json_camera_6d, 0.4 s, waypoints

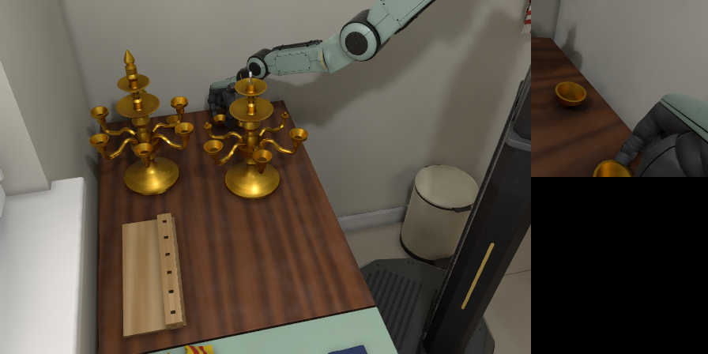R -144 -192 1646, -16 81 56, -68 -50 53, 25, tips 20 24 149, 20 85 150, 8 53 85, -13 48 76. Base. Camera 1009, 0 -74 -68
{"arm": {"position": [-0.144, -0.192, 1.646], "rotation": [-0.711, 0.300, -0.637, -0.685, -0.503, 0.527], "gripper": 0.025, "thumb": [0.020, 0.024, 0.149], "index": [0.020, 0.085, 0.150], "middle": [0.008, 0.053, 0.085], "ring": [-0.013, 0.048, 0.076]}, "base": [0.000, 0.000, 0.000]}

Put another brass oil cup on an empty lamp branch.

{"arm": {"position": [-0.144, -0.221, 1.618], "rotation": [-0.717, 0.296, -0.632, -0.678, -0.509, 0.531], "gripper": 0.010, "thumb": [0.020, 0.032, 0.148], "index": [0.021, 0.077, 0.149], "middle": [0.008, 0.053, 0.079], "ring": [-0.013, 0.049, 0.070]}, "base": [0.000, 0.000, -0.001]}
